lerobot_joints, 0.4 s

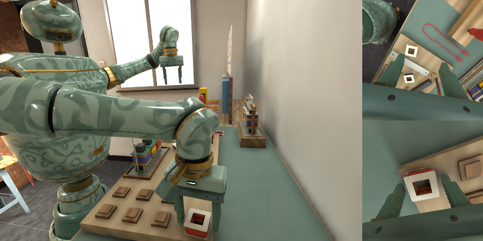R joints 100 34 -107 63 125 -90 -29, 614 -282 47, 1 1 -100, -99 12 0, 63. L joints 124 60 -88 112 162 -136 37, 419 291 286, 1 0 -100, 93 37 1, 60. Torso joints 294. Base. Camera 665 -562 348, -24 93 -29, 97 23 -7
{"right_j1.pos": 100.3, "right_j2.pos": 33.6, "right_j3.pos": -107.0, "right_j4.pos": 63.1, "right_j5.pos": 125.4, "right_j6.pos": -90.0, "right_j7.pos": -28.5, "right_grip.pos": 58, "left_j1.pos": 124.3, "left_j2.pos": 60.4, "left_j3.pos": -88.3, "left_j4.pos": 111.9, "left_j5.pos": 161.6, "left_j6.pos": -135.5, "left_j7.pos": 37.1, "left_grip.pos": 55, "t1.pos": 294.2, "forward.pos": 0.0, "left.pos": 0.0, "turn_left.pos": 0.0}

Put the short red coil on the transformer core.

{"right_j1.pos": 100.0, "right_j2.pos": 33.6, "right_j3.pos": -106.9, "right_j4.pos": 62.8, "right_j5.pos": 125.2, "right_j6.pos": -89.7, "right_j7.pos": -28.9, "right_grip.pos": 58, "left_j1.pos": 124.3, "left_j2.pos": 60.4, "left_j3.pos": -88.3, "left_j4.pos": 111.9, "left_j5.pos": 161.5, "left_j6.pos": -135.5, "left_j7.pos": 37.1, "left_grip.pos": 55, "t1.pos": 294.2, "forward.pos": 0.0, "left.pos": -0.1, "turn_left.pos": 0.0}
